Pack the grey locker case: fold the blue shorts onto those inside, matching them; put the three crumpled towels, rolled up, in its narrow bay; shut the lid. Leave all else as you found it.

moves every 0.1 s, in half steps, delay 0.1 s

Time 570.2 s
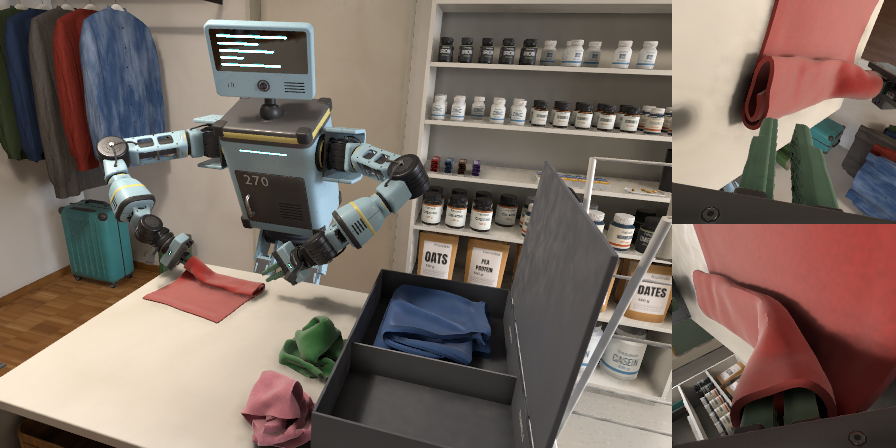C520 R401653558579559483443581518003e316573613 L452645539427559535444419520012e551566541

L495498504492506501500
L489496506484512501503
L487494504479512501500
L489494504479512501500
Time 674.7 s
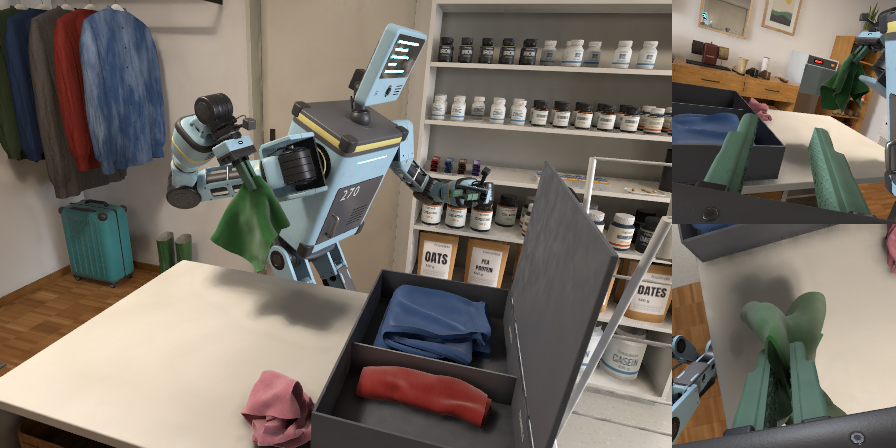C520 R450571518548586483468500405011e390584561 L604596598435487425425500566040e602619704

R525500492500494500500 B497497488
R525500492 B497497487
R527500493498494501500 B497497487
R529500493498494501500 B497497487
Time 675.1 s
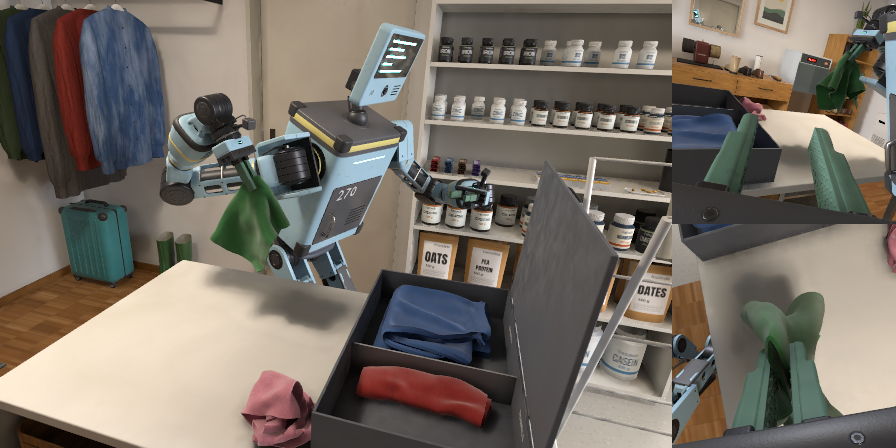C520 R450571518548586484468500405011e386582561 L601595594432487428427500568040e603619700

R531500492499494498500 B497497486
R532500489499494498500 B497496484
R532500489500492500500 B496496484
R533500491500492500500 B496496484
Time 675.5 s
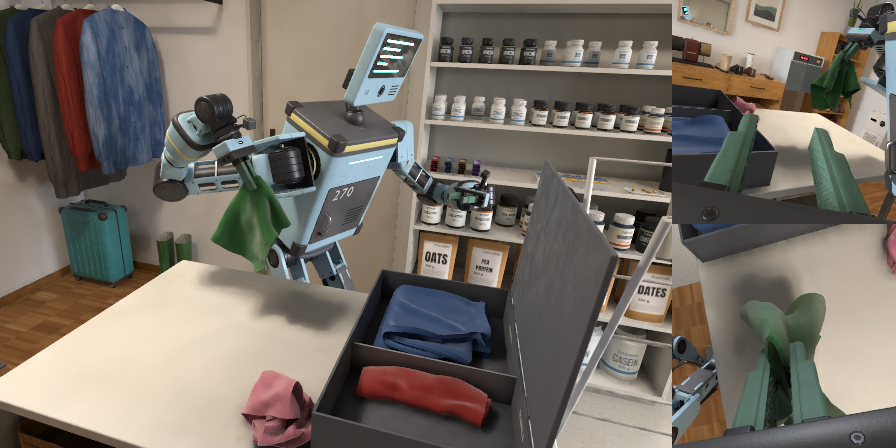C520 R451571518548586483468500405011e381579560 L598596589429487431430500571040e604619695

R535498491498492501500 B496496483
R537498490498492501500 B496496482
R539500489499492498500 B496496482
R539500489499492498500e507488458 B496496482
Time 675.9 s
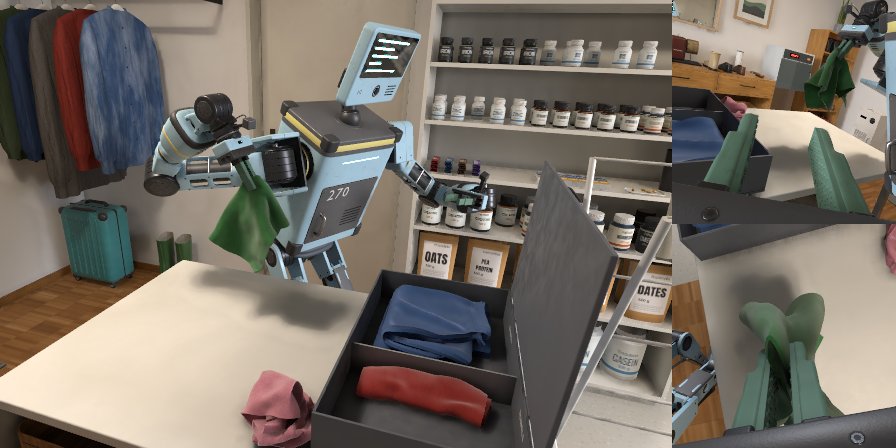C520 R450571518547587483468499405011e376575559 L593596584426487434434500575040e606619689

R541500489500492500500 B496496481
R541500489500492500500 B496496480
R542498488497492499500 B495495480
R542500488498492501500 B495495480
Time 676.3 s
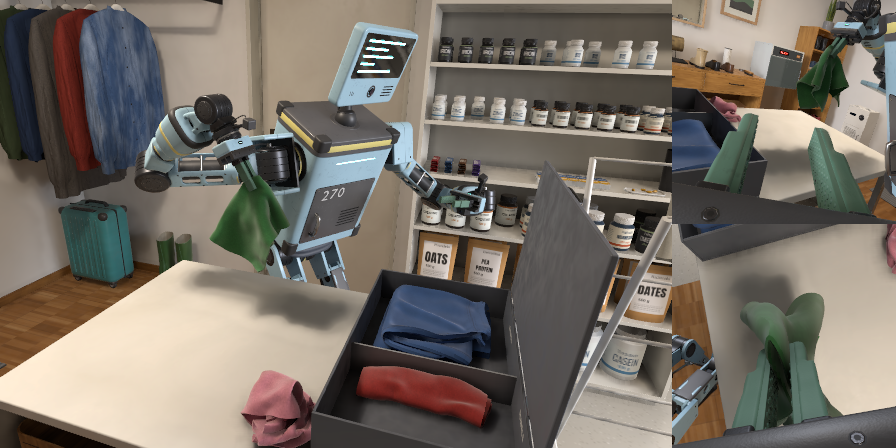C520 R450571518547586484468500405011e371571556 L588595578422487439438500579040e607620683

R542500488500490500500 B495495479
R544500488499490498500 B495495478
R546498487499492498500 B495495478
R546498487500492500500 B495495478
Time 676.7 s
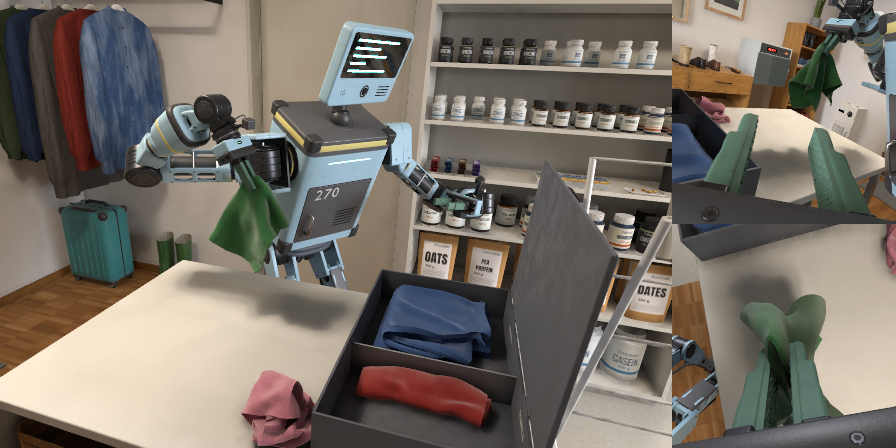C520 R450571518548586483468499405011e365567554 L582596572418487444444500583040e607620675

R546500487498490501500 B495495478
R546500487498490501500 B495495477
R548500486500490500500 B495495477
R548500486499490498500 B494495477
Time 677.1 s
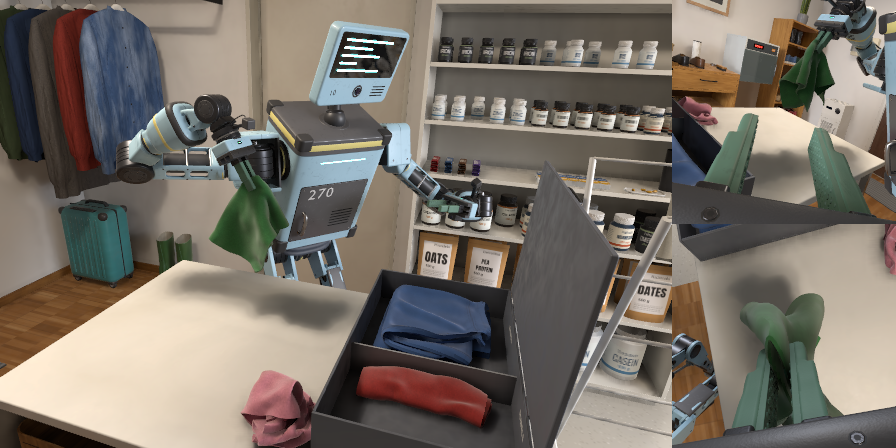C520 R450571518547587483468499405011e362564549 L575596567415487450449500586040e608620668

R550500486499490498500 B494494476
R551498488500490500500 B495494475
R549498484498490501500 B495494476
R552500485498490501500 B494495476
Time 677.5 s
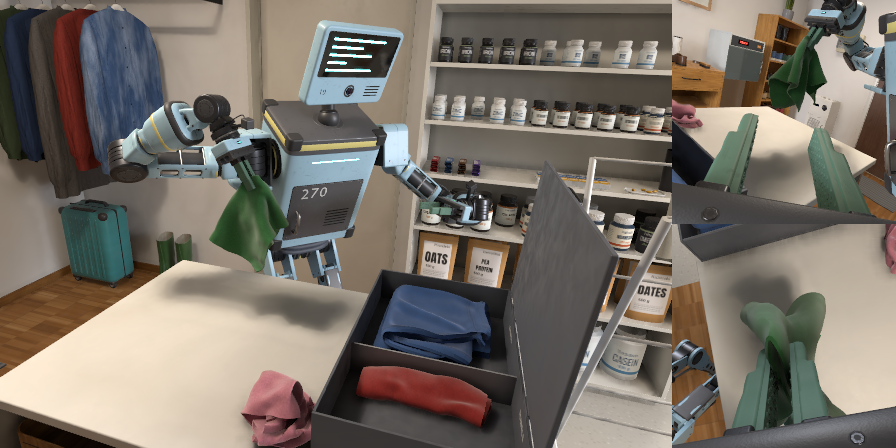C520 R450571518548586483467500405011e359562545 L567595561411487456456500590040e607620659

R553500487499490498500 B494495476
R553498487499490498500 B494494475
R552500485500488500500 B494494475
R551502483500488500500e543496444 B494494475
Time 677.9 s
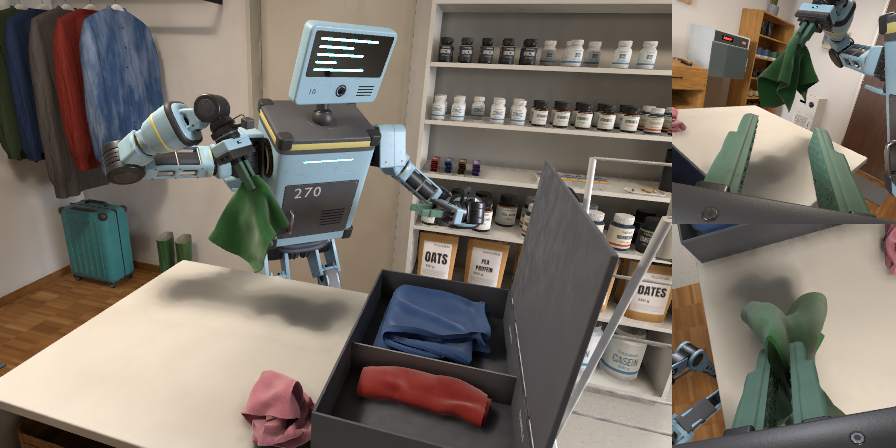C520 R450570518548586483467499405011e358563540 L559595556408487463463500593040e606620651

R552500485500490500500 B495494475
R553496487497490499500 B495494475
R554500486497490499500 B494495475
R554500484500490500500 B494495474
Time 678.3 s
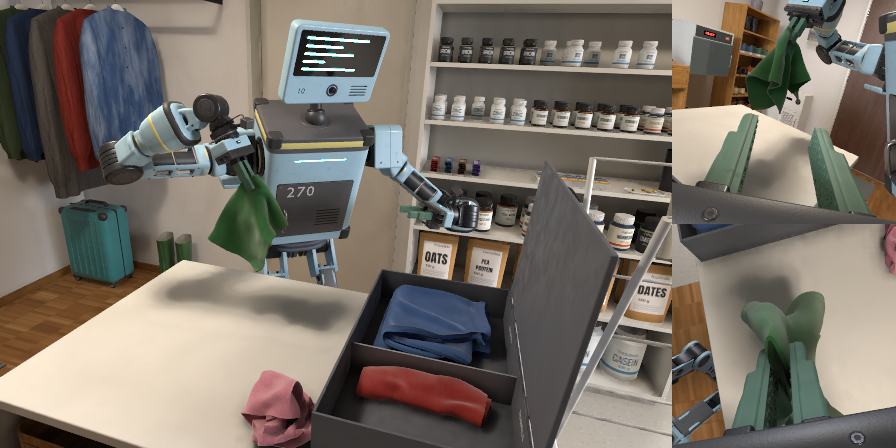C520 R450571518548586483468500405011e357562539 L550596551405487470470500595040e604620642

R553498487500490500500 B494494474
R552500485499490498500 B494494475
R552500485499488498500 B494494475
R552498485498488501500 B494494475
